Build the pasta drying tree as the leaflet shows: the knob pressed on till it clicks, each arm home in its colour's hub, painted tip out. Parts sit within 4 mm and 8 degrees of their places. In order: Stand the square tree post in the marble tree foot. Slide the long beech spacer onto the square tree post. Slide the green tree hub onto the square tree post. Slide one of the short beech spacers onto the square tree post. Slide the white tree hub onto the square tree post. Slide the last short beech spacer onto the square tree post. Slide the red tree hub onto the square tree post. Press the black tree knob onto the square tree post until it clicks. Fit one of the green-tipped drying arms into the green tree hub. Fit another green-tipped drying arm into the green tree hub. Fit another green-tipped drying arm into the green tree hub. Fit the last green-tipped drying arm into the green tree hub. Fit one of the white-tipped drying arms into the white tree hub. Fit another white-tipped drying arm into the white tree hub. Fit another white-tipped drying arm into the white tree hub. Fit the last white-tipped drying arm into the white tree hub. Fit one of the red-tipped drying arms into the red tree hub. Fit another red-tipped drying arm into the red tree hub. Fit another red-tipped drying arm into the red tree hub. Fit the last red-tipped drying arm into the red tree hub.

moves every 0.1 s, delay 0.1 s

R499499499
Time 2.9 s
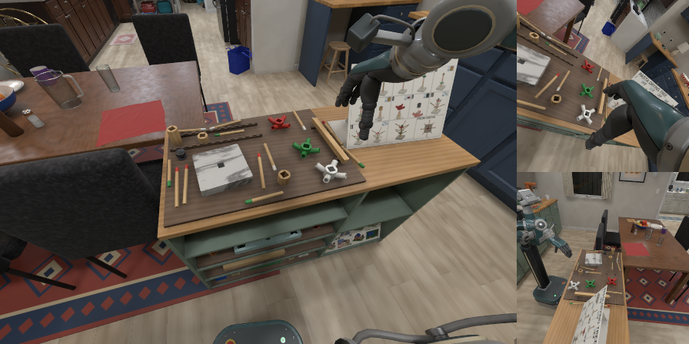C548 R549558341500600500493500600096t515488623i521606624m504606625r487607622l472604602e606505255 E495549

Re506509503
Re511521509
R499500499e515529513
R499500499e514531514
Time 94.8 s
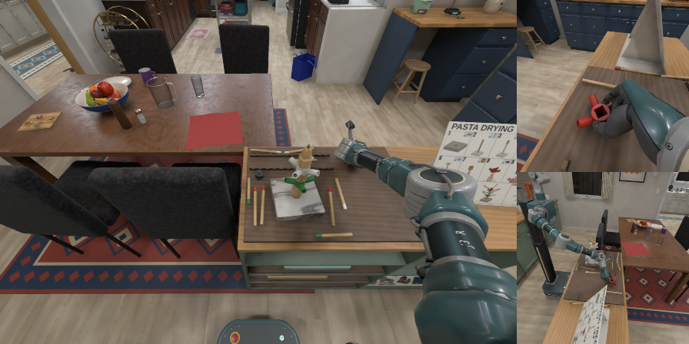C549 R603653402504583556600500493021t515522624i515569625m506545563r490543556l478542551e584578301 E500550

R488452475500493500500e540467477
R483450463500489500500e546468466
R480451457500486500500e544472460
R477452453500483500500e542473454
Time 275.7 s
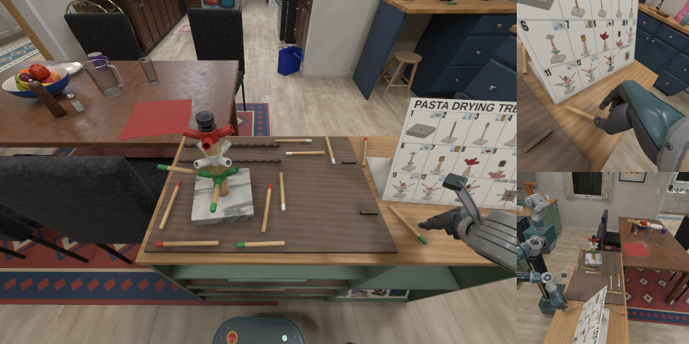C549 R607616307486594531592500539008t515530625i515563626m506543574r490540566l479539559e619539210 E500550

hold
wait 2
Rt500496501i500506501
Rt500483502i499520502
Rt500468501i499534500
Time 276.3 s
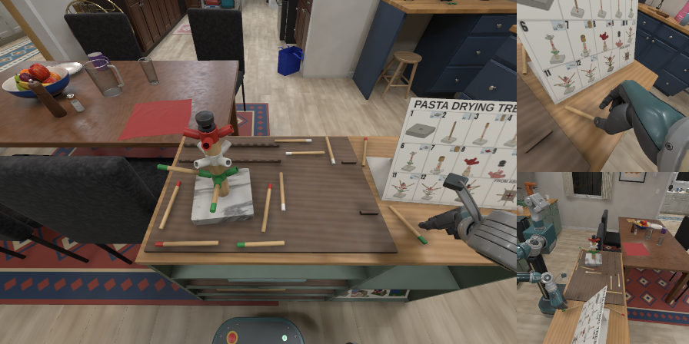C549 R607616307486594531592500539011t515529625i515566626m506543574r490540566l479539559e619539210 E500550

Rt500464498i500535497
Rt500472496i501524496
hold
hold
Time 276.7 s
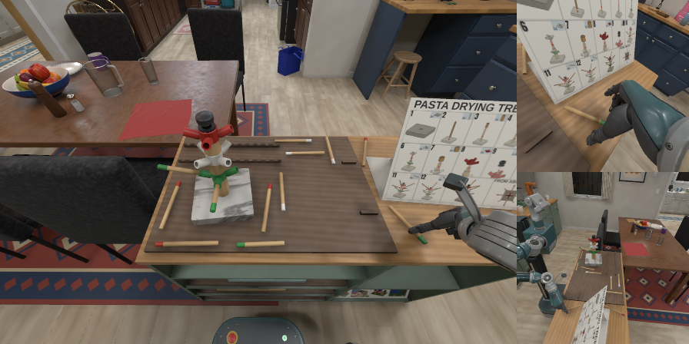C549 R607616307486594531592500539068t515491624i515604624m506543574r490540566l479539559e619539210 E500550

hold
R499501500t500502501i500497501
R499503500t500508502i500492502
R499505500t500511501i500489501
R499505500t500513501i500488500
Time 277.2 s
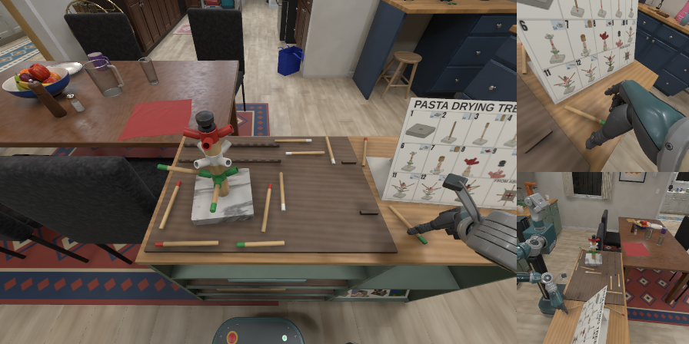C549 R607616307486594531592500539068t515490624i515602625m506543574r490540566l479539559e619539210 E500550

R499504500i500489494
R499504500i500487486
R499504500i500488484
R499504499t500500497i501490488
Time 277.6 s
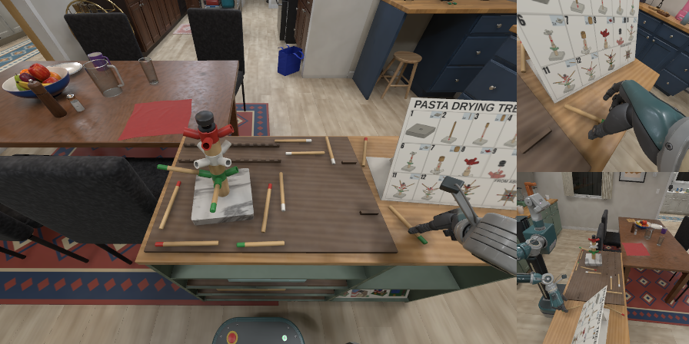C549 R607618307486594531592500539045t515504626i515585620m506543574r490540566l479539559e619540211 E500550

R499504499t500504494i501490495
R499505499t500509487i501490499
R499505500t501511483i501495499
R499504500t501510487i501495500
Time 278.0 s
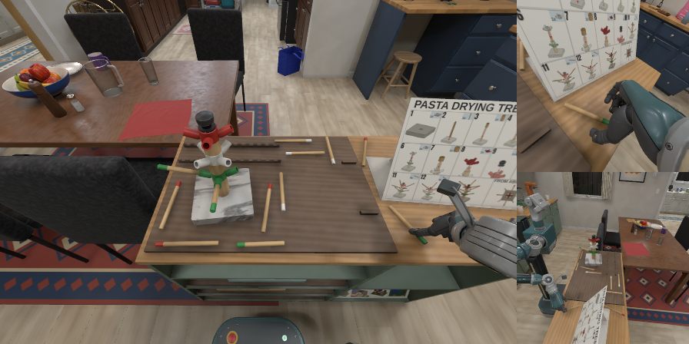C549 R607620307486594531592500539034t515509620i517571608m506543574r490540566l479539559e620540212 E500550

R499504500t501510493
R499504500t501510498i500497500
R499504500t501505499
R499503499t500500499i500497499m500500498r500500498l500500499
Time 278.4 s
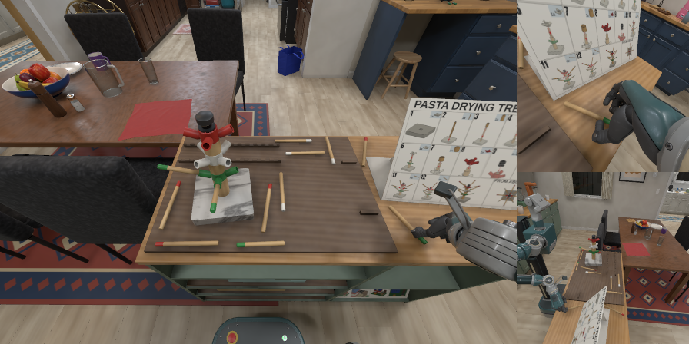C549 R607622307486594531592500539018t516522607i518567608m506543574r490540566l479539559e620541213 E500550

R499503499t500499500i500499500m500501500r499500500l500500501
R499503500t500503500m500500501l500500501
R499503500r500500501l500500501
R499503500t501505500
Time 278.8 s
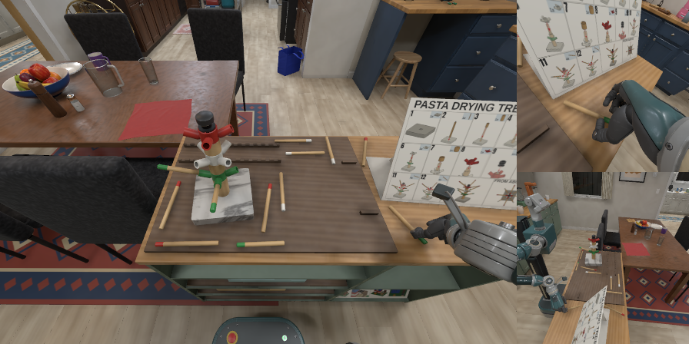C549 R607624307487594531592500539016t517523606i517565608m506544574r490540566l479539560e620541214 E500550

R499503500t500501499i500498499m500500499r500500499l500500499
R499503500t500501500i500501500m500501500r500500499
R499503500t500501500
R499503500i500501500l501500500
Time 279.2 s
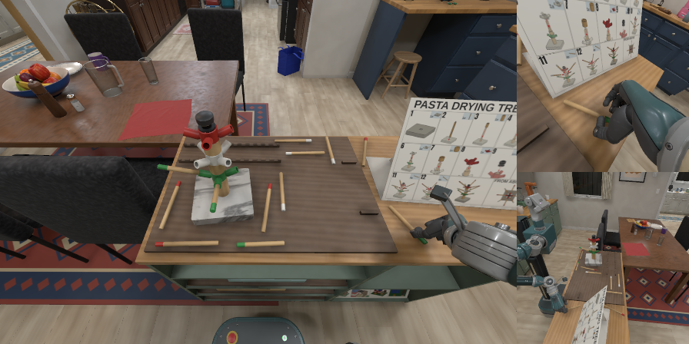C549 R607625307487594531592500539012t517527606i518565607m506543574r490540566l478539559e620542215 E500550

R498504501r500500501
R498504501
R499504501
R499503500
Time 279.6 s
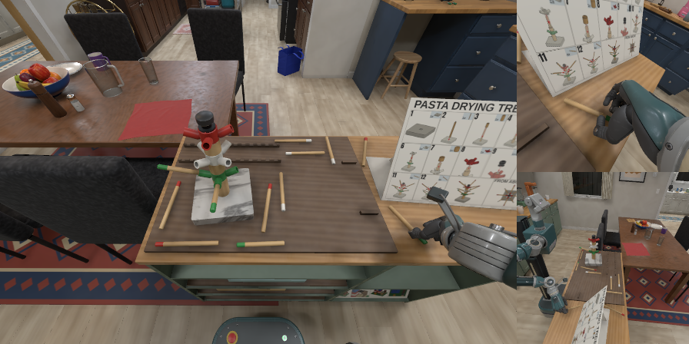C549 R607627308487594531592500539012t517528606i518566607m506544574r490540566l479539559e621542216 E500550

hold
R499500500
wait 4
R499499499
hold
hold
hold
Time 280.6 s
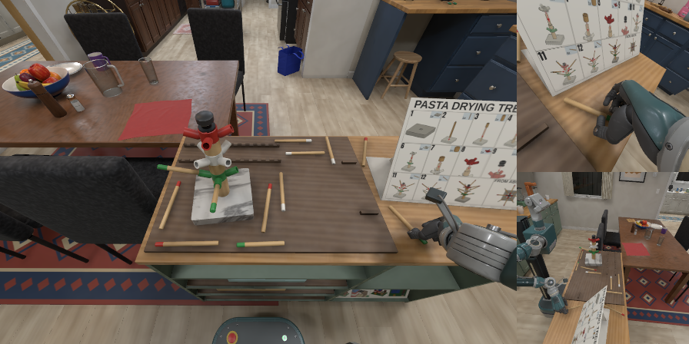C549 R607628308487594531592500539012t517528606i518566607m506544574r490540566l479539559e621543216 E500550

R500507500
R500515500
R500517500
R500513500
R500507499
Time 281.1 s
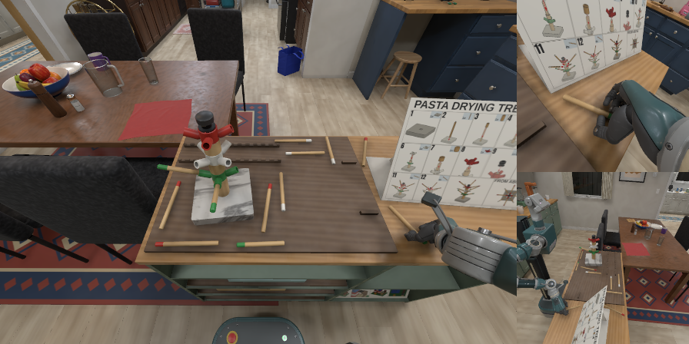C549 R607632308486594531592500539012t517528606i518566607m506544574r490540566l479539559e622544219 E500550

hold
R498500499
hold
hold
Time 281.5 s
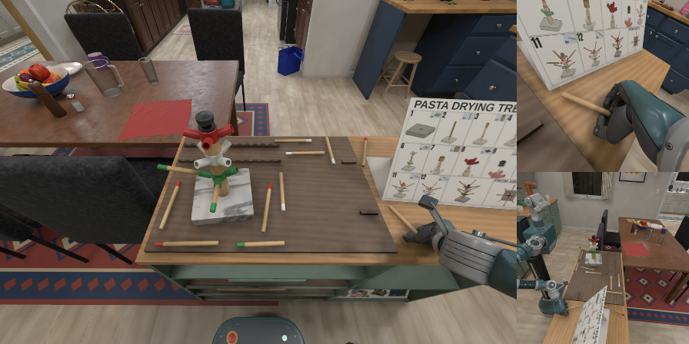C549 R607634308487594531592500539011t517529606i518566607m506544574r490540566l479539559e622545220 E500550

hold
Rt500502500i500498500
Rt500504500i500495500
hold
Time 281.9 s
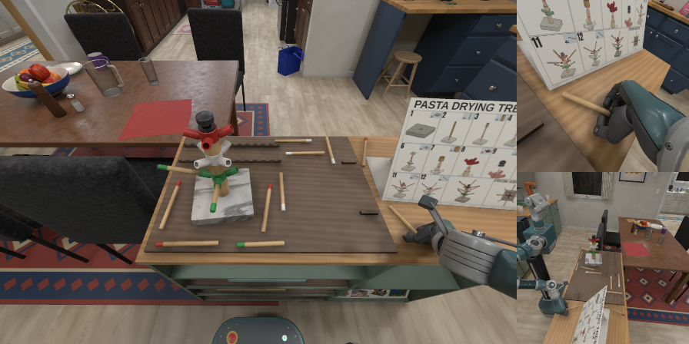C549 R607634308487594531592500539010t517529606i518565607m506544574r490540566l479539559e622545220 E500550

Rt500503500i501495500
Ri501495500
Rt500502500i501495500
Rt500502500i500495500
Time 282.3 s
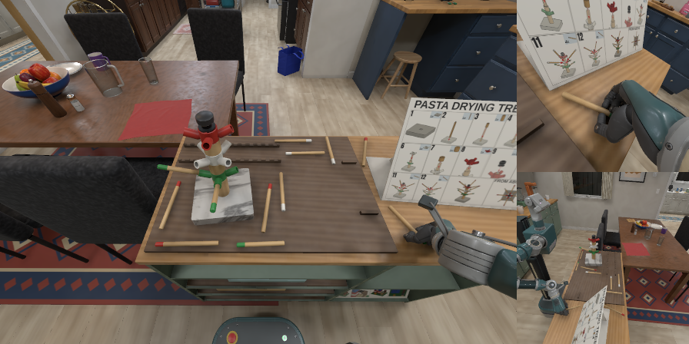C549 R607634308487594531592500539004t518533606i519559608m506544574r490540566l479539559e622545220 E500550

Ri499500500
Rt500501499i500498499m500500499r500500499
Rt501504497i501496497m500500497r500500497l500500498
Rt501506497i502493496
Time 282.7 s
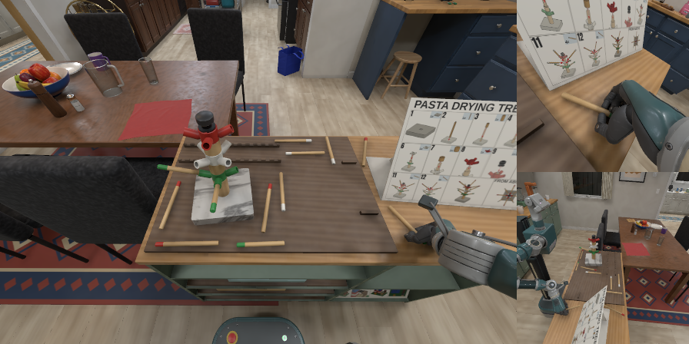C549 R607634308487594531592500539002t517534606i518557608m506544574r490540566l479539559e622545220 E500550

Rt501505498i501495497m500500497r500500497l501500497
Rt500503499i500496499m500500497r500500497
Rt500502500i500497500m500500497r500500497l501500498
Ri500497499m500500497r500500497l500500498
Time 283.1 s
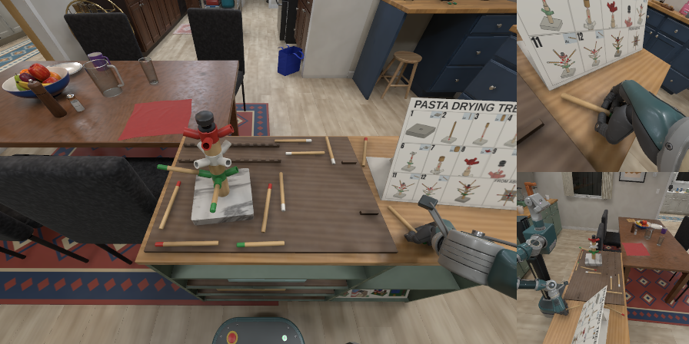C549 R607634308487594531592500539001t518534606i519557607m506544570r490540562l479539556e622545220 E500550

Rt500502499m500500497r500500497l500500498
R499495500m500500497r500501498l500501498
R499487500
R494477503499498499500
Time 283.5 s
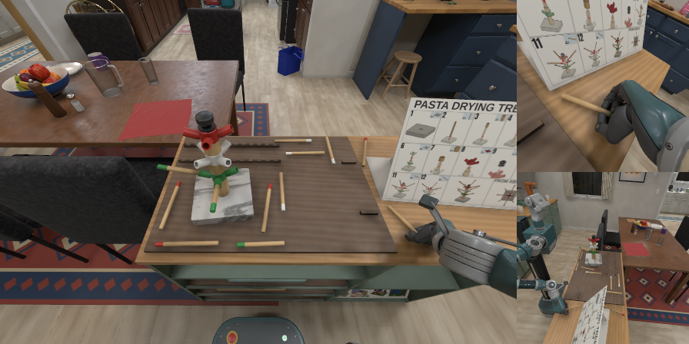C549 R607633308486594531592500539001t518534606i519557608m507544566r490540559l479540554e622544219 E500550

R484468508496495498500r499501499l500501499
R470466516491489498500
R457470524486484498500
R449478528484479498500t500503498i501496498m500500499r500501499
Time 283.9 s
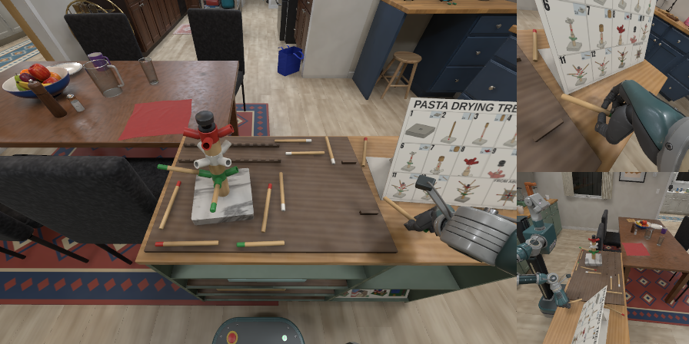C549 R599621312486597522588502548001t518534606i519557608m507544566r490541558l478541553e622544220 E500550

R447483529483476499500t500504498i501495498m500501498l500500499
R448486528484473500500t500505498i501495497r500501498
R449487527485471501500i501494497
R451488526487470501500t501506497i501493496m500500499r500501499
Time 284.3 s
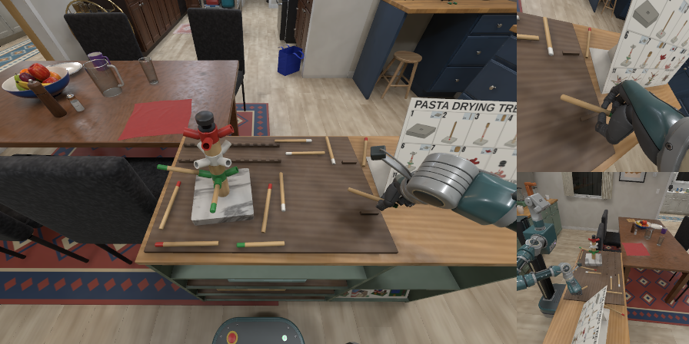C549 R579614322484599494567515573001t517534606i519556608m507545564r490542557l478541552e624554239 E500550

R453489525488469502500t501504498i501496498r500501499l500501499e489513551
R463491518491475503500t501502499i501497499r500501500
R480494509496486502500t500502499m500500501l501500500
Rr500500501l501499501
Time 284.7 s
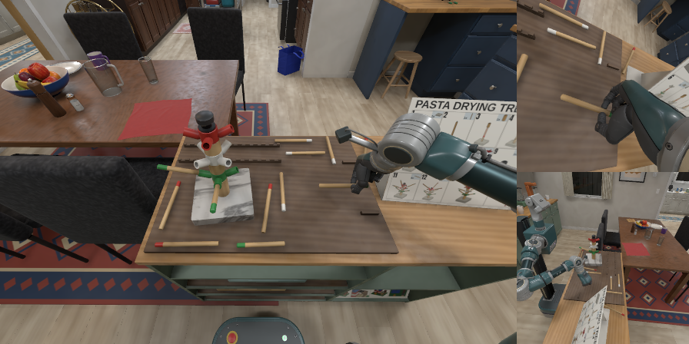C549 R563610330488596474535529589001t518534606i519556608m507545563r490543556l478542551e620560260 E500550

Ri500497498
Rm500500501
Rl500500501
Rr500500501
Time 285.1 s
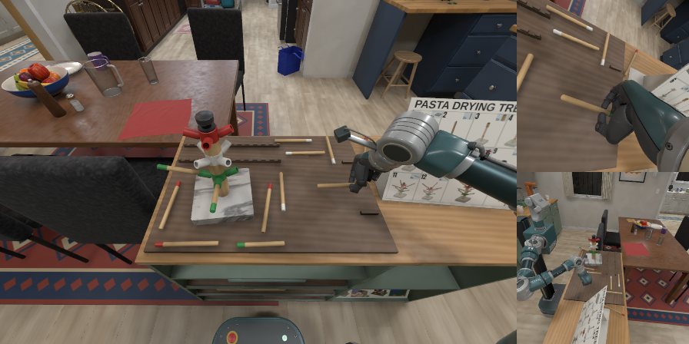C549 R563610330488596474534529589001t517534606i519557608m507545564r490543557l478541552e619560261 E500550

R490498504498493501500
R473494513495481503500
R460490520494471505500
R455489522496467506500
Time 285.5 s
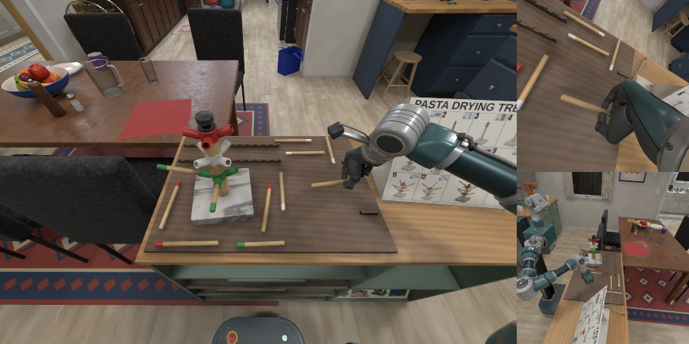C549 R556608334490594468518534592001t517534606i519557608m507545565r490543558l478541553e617561266 E500550

R456489521498466507500
R456489519500466508500
R457488519502466509500
R457488519503467510500t501503499i501496498r500500499
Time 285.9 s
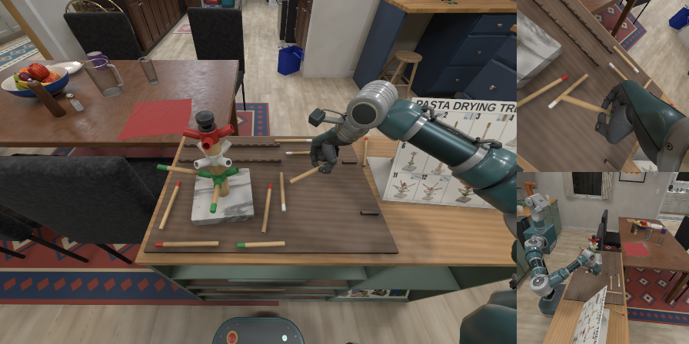C549 R539604342498592462471536589001t517534606i519557608m507545565r490543558l478541553e609564281 E500550

R457488520505467510500t501504498i501495497m500500499l501500499e475504529
R457489519506468511500t500505498i501494497r500500498
R457489519508468511500t500506497
R456489518509469512500i501493497m500500499l500501499
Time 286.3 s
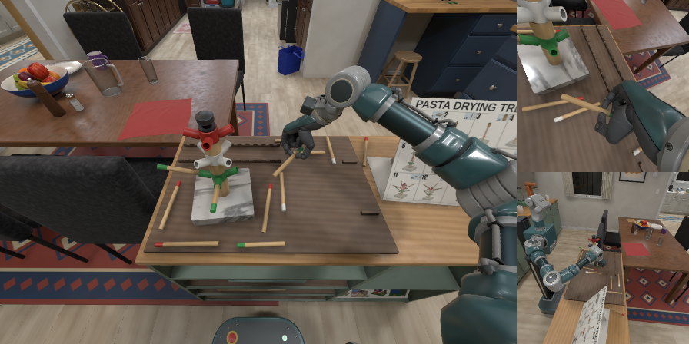C549 R523599350501594467430524567001t517534606i519556607m507545564r490543557l479541552e599566293 E500550

R456488519511470513500t501507496i501493496
R456488519512472514500t501508496i501492496
R455488520513473514500t501508497
R453488521513474513500
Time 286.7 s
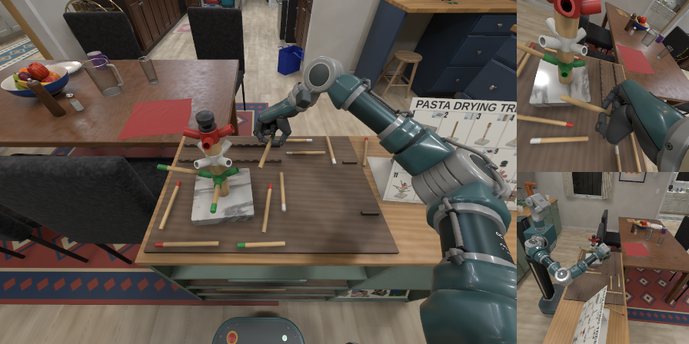C549 R505595359494598481406501535001t517535606i519556608m507545563r490543556l478542551e586570303 E500550

R451488521513475513500
R449487522513477514500e452499520
R448487522513480514500
R447487522512482513500
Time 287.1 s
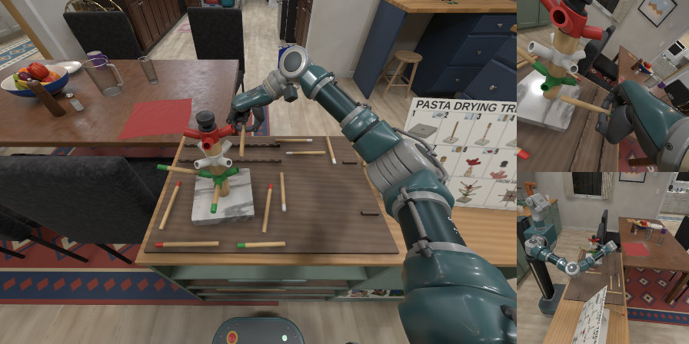C549 R485590369480598493402480500001t517535606i519556608m507545563r490543556l478542551e569572312 E500550

R454494511510486510500
R468501495506491506500
R485505486
R495503489501499501500t501505497i501494497r500501499
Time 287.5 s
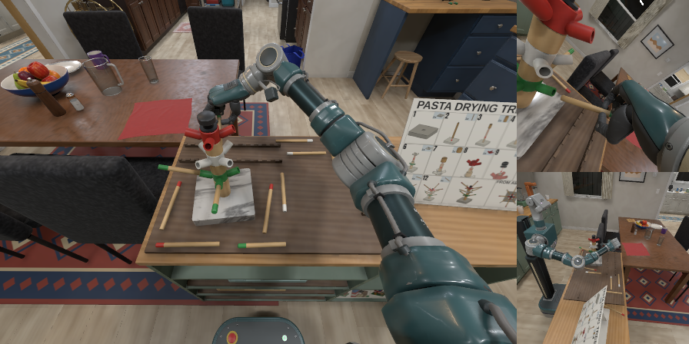C549 R469588371469595499407470480001t517535606i519556608m507545563r490543556l478542551e552571316 E500550

Rt501503498i501496498r500501500
Rm500500501r500500501l500499501
hold
Rm500500502
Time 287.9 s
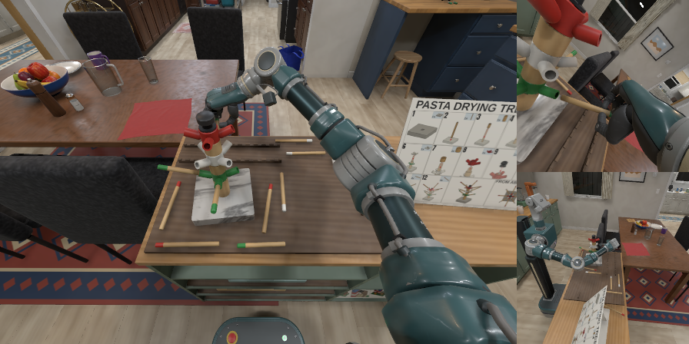C549 R468589370469595499407469480001t518534606i519556608m507545563r490543557l478542551e553573316 E500550

hold
hold
hold
R499500498
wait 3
R500500498
R501500496499500500500
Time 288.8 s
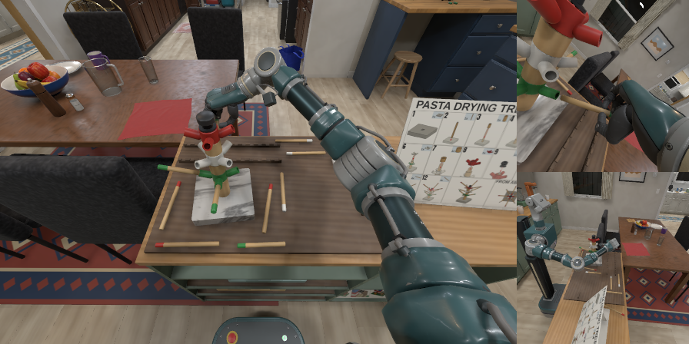C549 R468589370469595499407469480001t518534606i519556608m507545565r490543557l478541552e553573316 E500550

R501500494
R501501492
R500503492
R499503493
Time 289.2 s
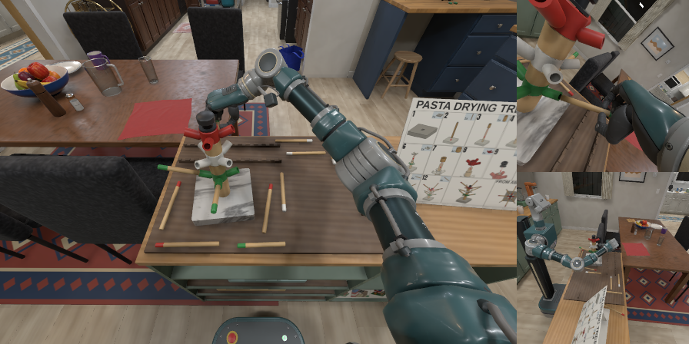C549 R469589368469595499407469480001t518534606i519556608m507545565r490543557l478541552e555574315 E500550

R499501495
R499500497
hold
hold
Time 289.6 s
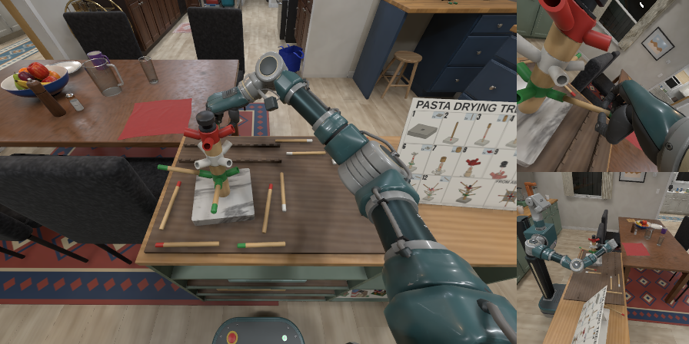C549 R469590367469595499407469480001t518534606i519556608m507545565r490543557l478541552e556575315 E500550

R499502494
R500504488500499499500
R500506485
R500505486e508504497
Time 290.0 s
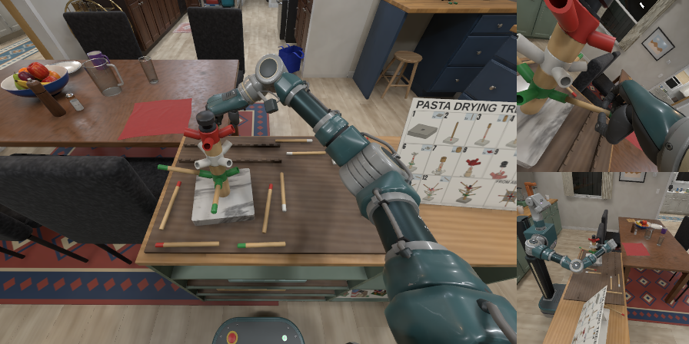C549 R469591365469595499407469480001t518534606i519556608m507545565r490543557l478541552e557576314 E500550

R499504491e506500499
R500501496499500500500e502499500
hold
hold
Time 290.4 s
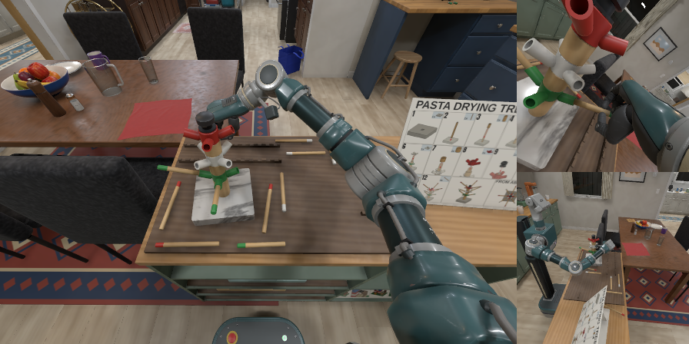C549 R469593361469595498407470479001t518534606i519556608m507545565r490543557l478541552e560577313 E500550

hold
Rt500502500i500498499
Rt499500500i500499500
Rt500499500i500501500
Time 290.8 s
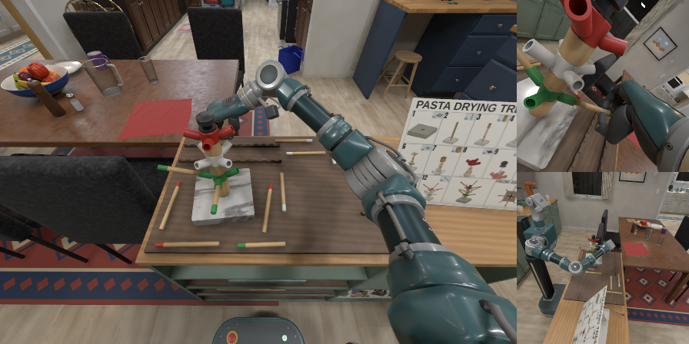C549 R469593361469595497407469480001t518534606i519556608m507545565r490543557l478541552e560577313 E500550

Rt500498500i500502500
Rt501497500i500502499
Rt501497501i500503500
Rt500494501i499507500m500499503r500499502l500500502
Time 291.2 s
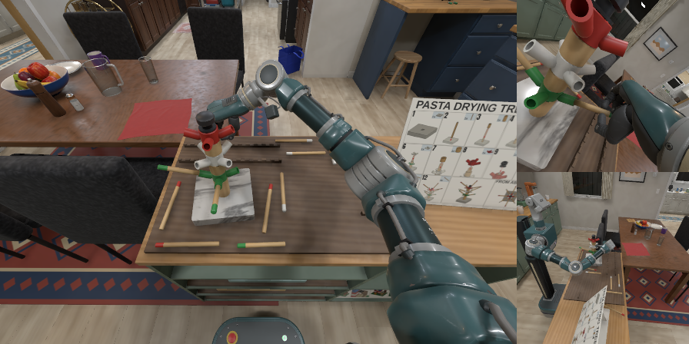C549 R469593361469595497407469480005t517532606i519558608m507545565r490543557l478541552e560577313 E500550

Rt500497500m500499505l500500503
Rm500499507r500497504l500499504
Rm500500506r500497504l501498505
R508497498501499500500r500498504
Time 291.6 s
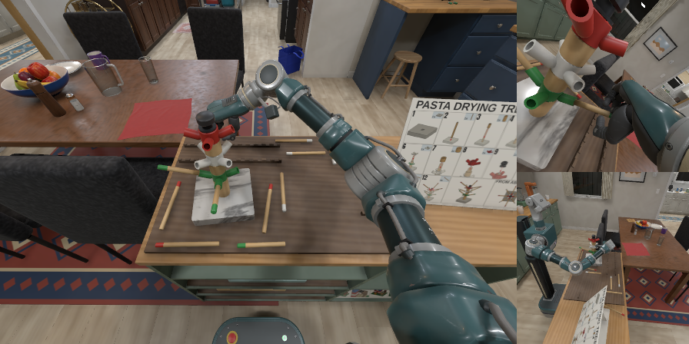C549 R469593361469595497407469480012t518528607i518565608m507544570r490541560l478541555e560577313 E500550

R525493497502496500500l501499503
R543488494504491500500r500500502
R555486489506485501500
R559487483507480501500m500500501r500500502
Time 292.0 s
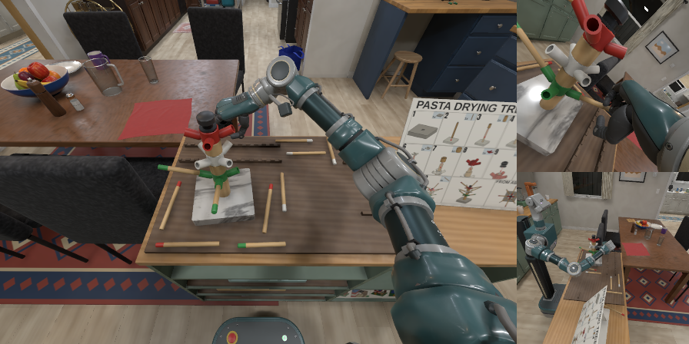C549 R478590360469595498408470473012t518528607i518565608m507544573r490539564l479539559e565577312 E500550

R558490478508476500500r500501501e528494490
R547498469509473500500r500501501e525498489
R531509458510472500500e523507486
R514521450509472500500e516516486
